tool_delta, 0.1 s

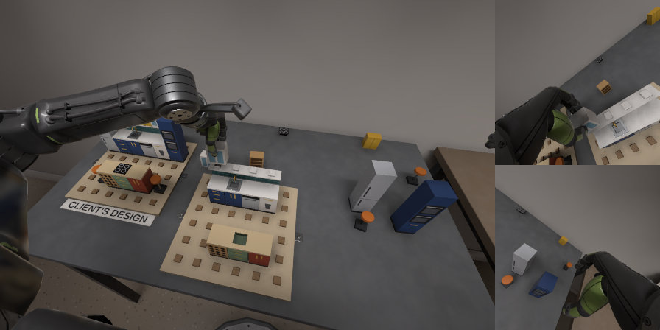R 472 275 268, -1 100 1, 21 -1 98, 74, tips 15 2 124, 24 91 126, 7 91 125, -10 40 66, -21 39 59. L -78 367 406, 0 100 -1, -18 -1 -98, 25, tips 15 -25 124, 23 -65 125, 6 -65 125, -10 -42 57, -22 -41 51. Base. Head 12 47. Camera 573, 0 73 68, 100 0 0

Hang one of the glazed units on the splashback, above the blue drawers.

R499500500500500500501t500500500i500500500m500500500r500500500l500500500 L501499504500500500485t502485496i499508498m500507497r500500501l500500500 B500500500
